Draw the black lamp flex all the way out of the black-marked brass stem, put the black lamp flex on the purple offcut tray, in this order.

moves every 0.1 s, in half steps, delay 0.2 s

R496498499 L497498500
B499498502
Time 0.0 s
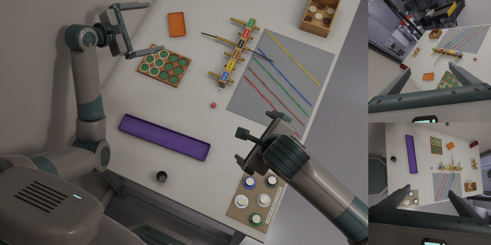C568 R535765342491587548559466573128e596738255 L466779440568555549529542414128e418795341

B498494506
L497498497 B496489512
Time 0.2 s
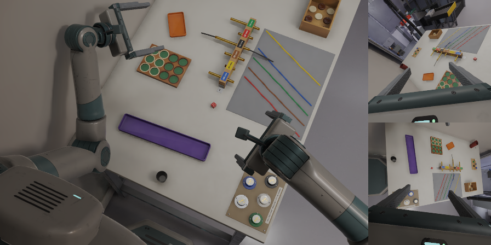C568 R535765342491587548559466573128e596738255 L466779440568555549529541414128e418795340

B493483518
R501498496 B491477523
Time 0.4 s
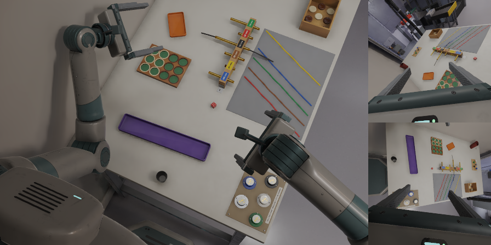C568 R534765343490587548558466574128e597738255 L465780440567555550530541414128e418795340

B490471529
B488466535
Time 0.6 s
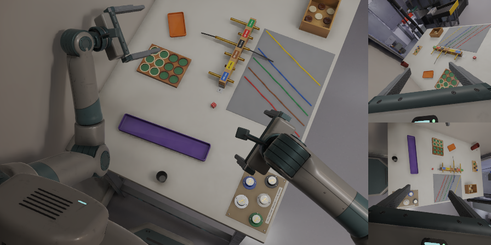C568 R534765342488587547555466576128e601738258 L461780437565555553534541415128e419795334

B486461540
B484457545
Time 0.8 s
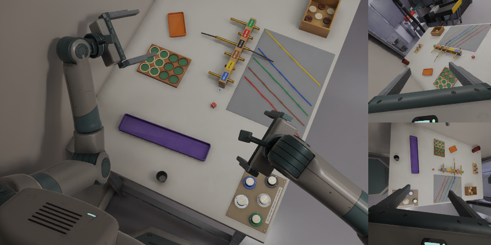C568 R535765341487587547552466578128e604738259 L458779433563555555537541417128e419795331

B483452550
B482448554
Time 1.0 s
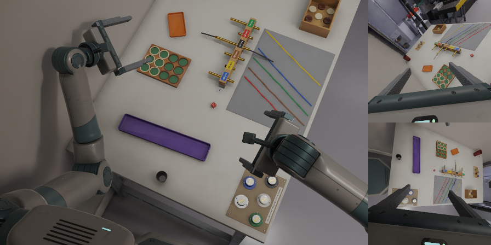C568 R536765341484587546547466581128e609738263 L453780428559555559542541419128e421795324

B481444558
B480441561
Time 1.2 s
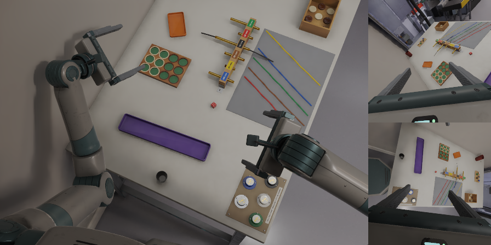C568 R536765340479587544539466586128e618738271 L445779418553554565550541424128e424795310

L501498499 B480438564
B479435567
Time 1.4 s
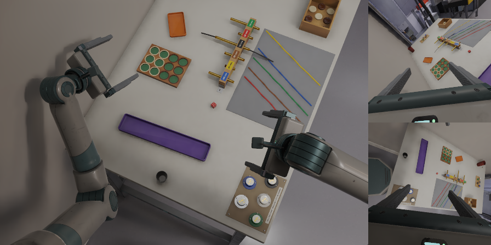C568 R537765340476587543533466588128e622738275 L441779411549555568555541428128e426795304

B478433569
B477432570
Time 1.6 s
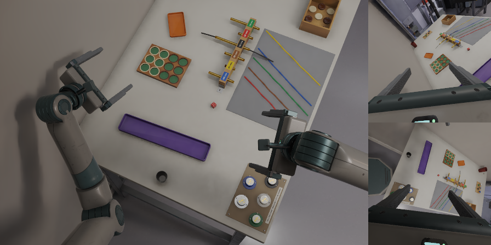C568 R538765340472587540524466591128e629738283 L436779401542555573562541433128e431795293

B477431571
B477430572
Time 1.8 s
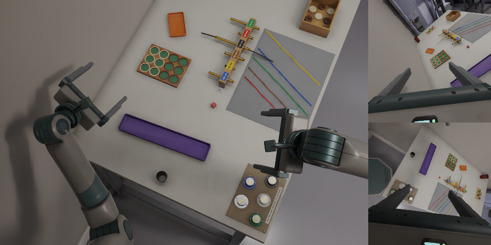C568 R540765339467587536512466593128e638738297 L430779387532555578570541442128e441795276

B478430572
B478430572
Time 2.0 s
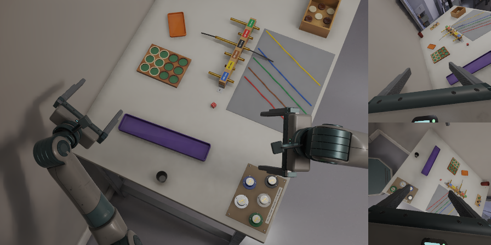C568 R541765339463587532501466594128e643738308 L427779374523554581576541450128e450795266

B478431571
B478433569
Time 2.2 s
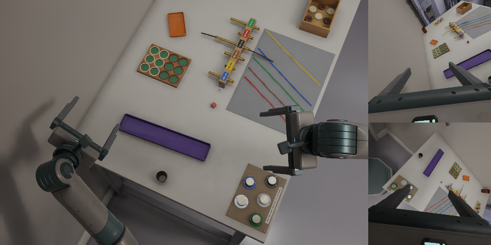C568 R542765339460587528491466594128e647738319 L425779361514555583581541459128e460795256

B478435567
B479438564
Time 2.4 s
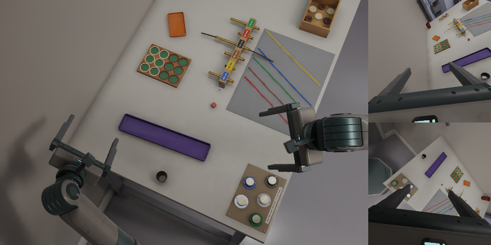C568 R544765339457587524481466592128e650738331 L424779349505555584585542468128e470795248

B480441561
B481444558
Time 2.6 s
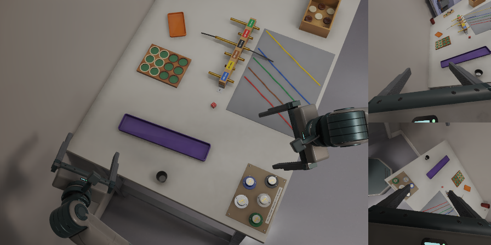C568 R545765339455587519472466590128e652738341 L425779337497555584588542476128e481795241

B482447555
B483451550
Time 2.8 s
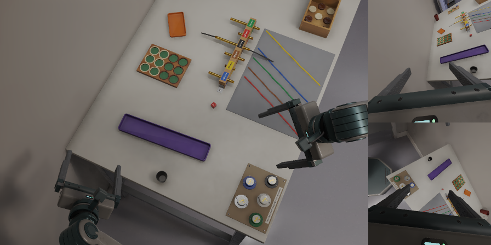C568 R546765339453587515464466587128e652738351 L427779327490555583590542484128e491795236

B485456546
B486461541
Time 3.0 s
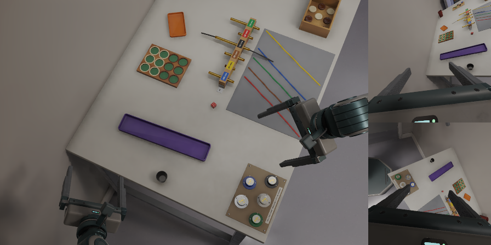C568 R547765340452587511458466584128e651738360 L429779318483555582591542491128e500795233

B487466536
B489471530
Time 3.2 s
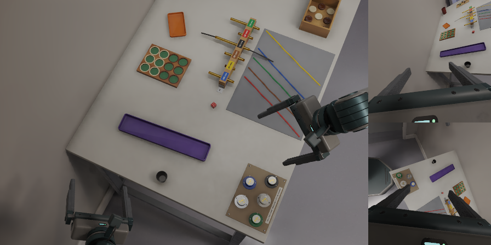C568 R547765340452587508452466581128e650738367 L431779311478555581591542497128e507795230

B492477524
B494482519
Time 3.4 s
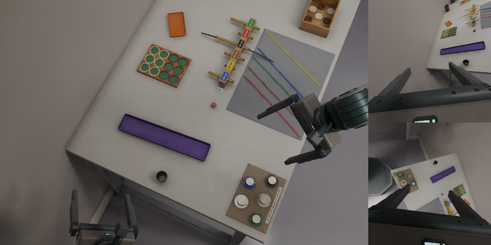C568 R548765340451587506449466579128e650738369 L433779306475555580591542500128e510795229

B495488513
B497494507
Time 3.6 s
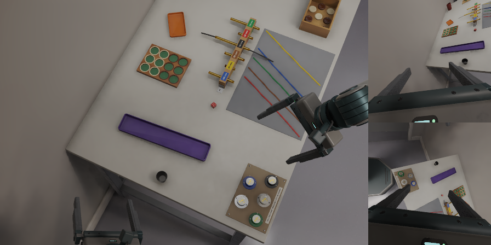C568 R548765340451587505447466578128e649738374 L434779303472555579591542503128e515795228

hold
hold
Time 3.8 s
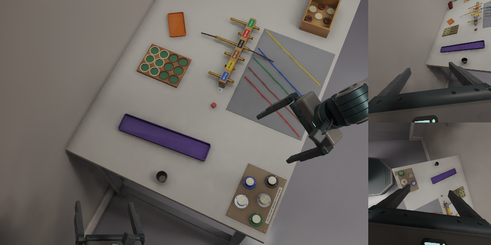C568 R548765341451587504445466577128e648738376 L435779301471555578591542505128e518795227

hold
hold
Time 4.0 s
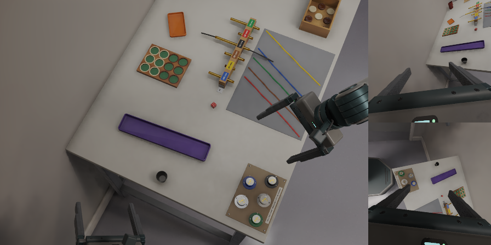C568 R548765340451587504445466576128e648738376 L435779300471555578591541505128e518795227

hold
hold
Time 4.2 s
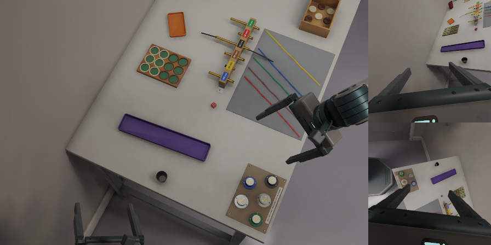C568 R547765340451587504445466576128e648738376 L434780300471555578591541505128e518795227

hold
hold
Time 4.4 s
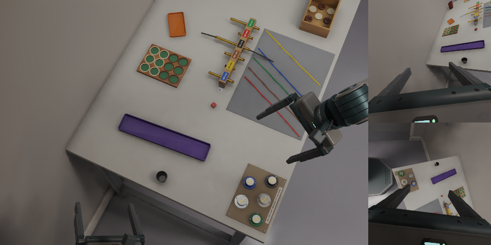C568 R548765340451587504445466577128e649738376 L435779301471555578591542505128e518795227

R499506510500504500497
R500516528500508500500
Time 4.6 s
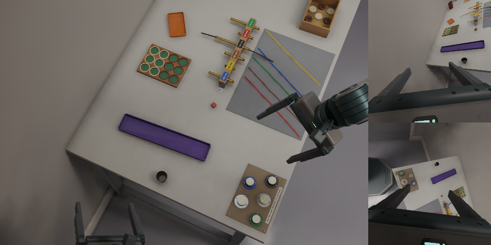C568 R548765340451587504445466577128e649738376 L435779301471555578591542505128e518795227

R502534558501518501491
R504550585501526501482
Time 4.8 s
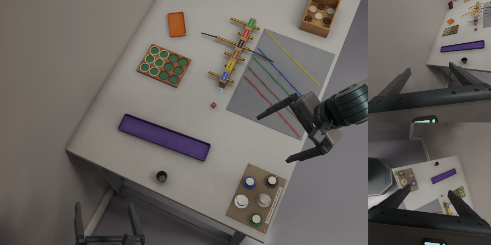C568 R548765341451587504446466577125e649738376 L435779300471555578591541505128e518795227

R504562607500532503500
R504568619500534503491
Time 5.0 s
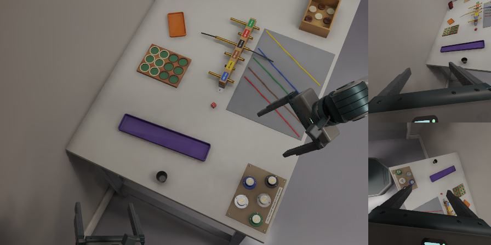C568 R548770348451587508452466581107e653739375 L435779300471555578591541505128e518795227

R504572624501536501500
R504574624501536501490
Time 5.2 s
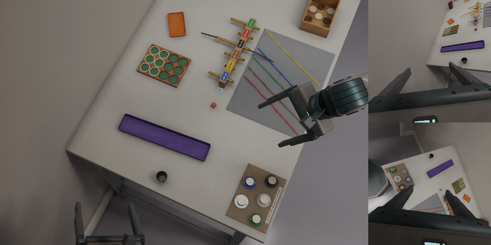C568 R548775358452587512460466585098e658740373 L435779300471555578591542505128e518795227

R506574626501536501500
R506572626503536503491
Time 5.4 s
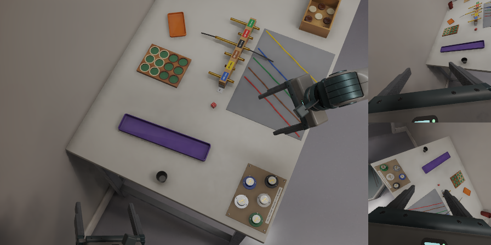C568 R548781368453587517469466589088e661742372 L435779301471555578591542505128e518795227

R506572626503538503500
R506572626503538503491
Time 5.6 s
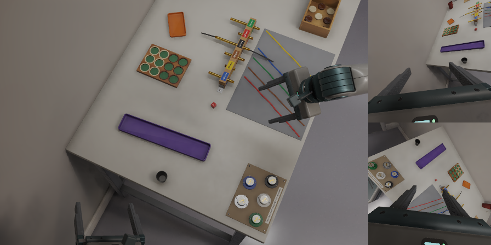C568 R549788379455587521478466591079e663743371 L435779301471555578591541505128e518795227

R506572626503538503500
R506574626501538501490
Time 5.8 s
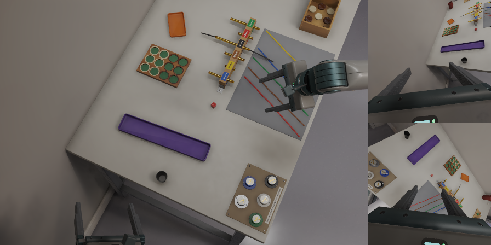C568 R549794389457586526488466593070e663745370 L435779301471555578591542505128e518795227

R504574624501536501500
R504572624501536501491
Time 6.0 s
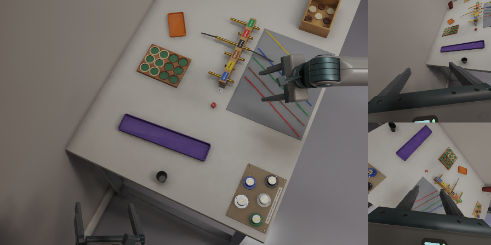C568 R549800400459586531498465594060e661748370 L435779301471555578591542505128e518795227

R504572624503538503500
R506572626503538503490
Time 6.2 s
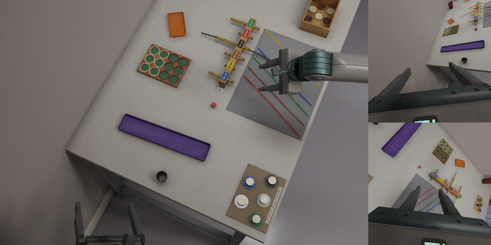C568 R550805408462586534505466594051e660749369 L435779301471555578591542505128e518795227

R506572623503538503500
R506570623503536503492
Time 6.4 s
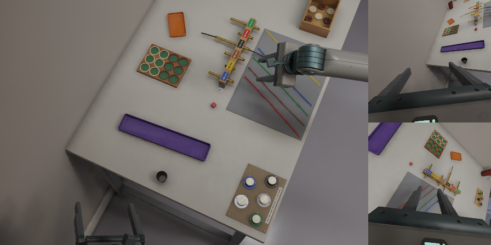C568 R550812421466586538517466592041e655753368 L435779301471555578591542505128e518795227

R506568620503536503500
R506564612501534501497
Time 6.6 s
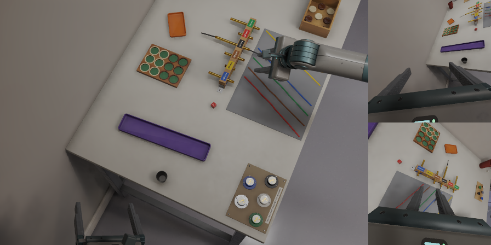C568 R551817429469586541524466591033e652754368 L435779301471555578591542505128e518795227

R503552589503528500500
R501534562503520500500
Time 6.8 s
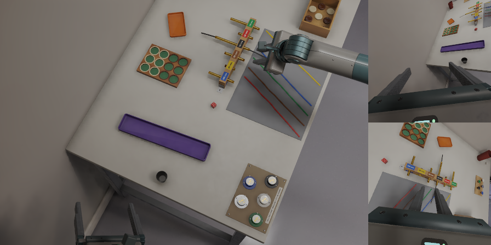C568 R551823439472585544533466588030e646757368 L435779301471555578591542505128e518795227

R500518534503512500500
hold
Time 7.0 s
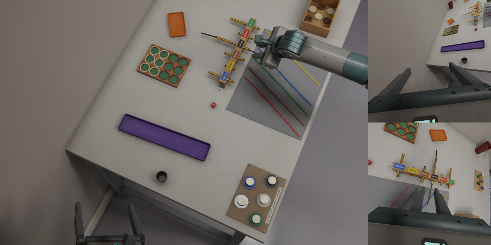C568 R552829448476585546541466584030e637759367 L435779301471555578591542505128e518795227

hold
R499496499501502501500
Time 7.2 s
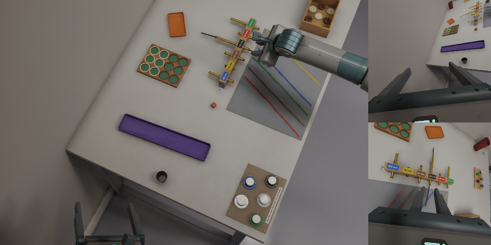C568 R552830450477585547543465583030e635759367 L435779301471555578591542505128e518795227

hold
hold
